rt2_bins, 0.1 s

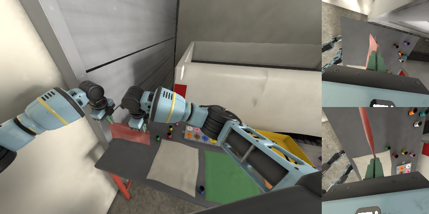R 500 2 225, 15 -8 -99, 88 -44 17, 2. L 588 173 227, 15 -7 -99, 88 -44 17, 2. Base. Head -11 37. Camera 122 -16 640, 79 -15 -60, -19 -98 0

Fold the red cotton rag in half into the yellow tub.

0 128 128 128 128 128 128 253 128 128 128 128 128 128 255 128 128 128 128 128
